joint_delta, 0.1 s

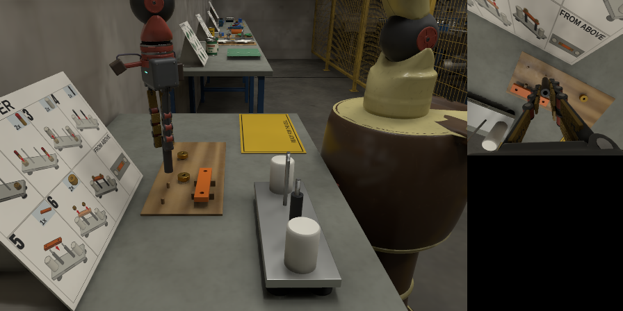R joints 3 19 28 85 0 47 167, 631 -30 128, -1 0 -100, 17 -99 0, 18. Torso joints 258. Camera 731 699 410, -30 -86 -41, -94 33 0

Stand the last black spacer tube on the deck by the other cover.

R484458486520498540487493
